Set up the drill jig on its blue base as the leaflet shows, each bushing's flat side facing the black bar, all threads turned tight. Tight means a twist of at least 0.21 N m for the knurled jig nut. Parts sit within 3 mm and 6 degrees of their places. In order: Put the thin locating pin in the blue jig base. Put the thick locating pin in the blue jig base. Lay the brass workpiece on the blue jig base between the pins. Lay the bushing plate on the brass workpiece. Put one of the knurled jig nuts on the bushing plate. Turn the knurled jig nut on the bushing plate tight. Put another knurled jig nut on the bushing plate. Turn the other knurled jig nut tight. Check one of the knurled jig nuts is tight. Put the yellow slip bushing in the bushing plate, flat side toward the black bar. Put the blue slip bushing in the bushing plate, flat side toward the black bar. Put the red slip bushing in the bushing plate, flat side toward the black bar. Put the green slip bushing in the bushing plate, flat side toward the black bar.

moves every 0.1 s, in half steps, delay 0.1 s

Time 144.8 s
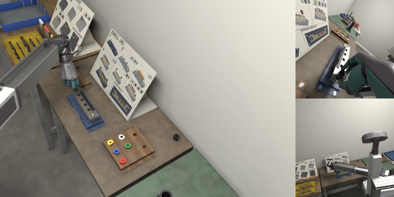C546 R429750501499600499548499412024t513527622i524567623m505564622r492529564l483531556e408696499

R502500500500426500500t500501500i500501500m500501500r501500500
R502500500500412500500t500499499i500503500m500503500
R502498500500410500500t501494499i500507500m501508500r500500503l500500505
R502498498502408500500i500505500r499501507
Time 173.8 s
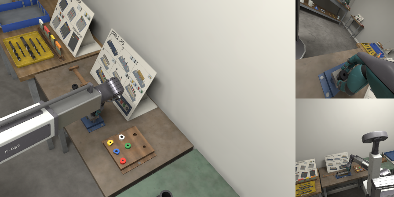C546 R458750460501600501402501520028t515526622i524570623m506569623r491531578l482532570e470695442

R502498502498414502500t500500499i500496500m500495500
R502498500498446502500t500500499i500496500m500499500
Rt500506498i500499499m500498499
Rt501513497i499497499m500496498r501499496l501500498
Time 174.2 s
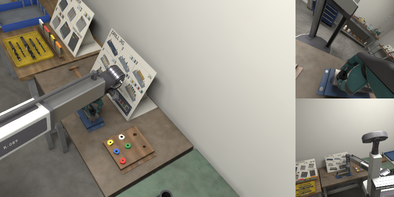C546 R458750460500600500405500469025t515526622i524567623m506566623r491531578l482532570e468695453

Rt501518495i499494499m500493497l501499496
R502498500500504500500t501516495r500499496
R502500498500528500500m500492497r500499496l501499496
R502500498500558500500r500499496l501500496
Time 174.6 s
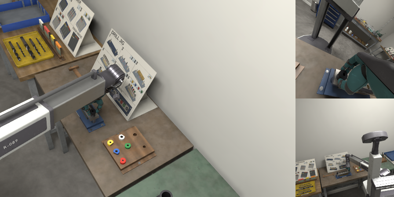C546 R458750461500600500404500471022t515529622i524567623m506566623r492530575l483531566e469695452

R502500498500590500500i499493498r500499496l501500496
R502500498502610500500r500499496l501500496
R502500498502622500500r500499496l501500496
R502500498502624500500t503514496i499494499r500499496l500500497
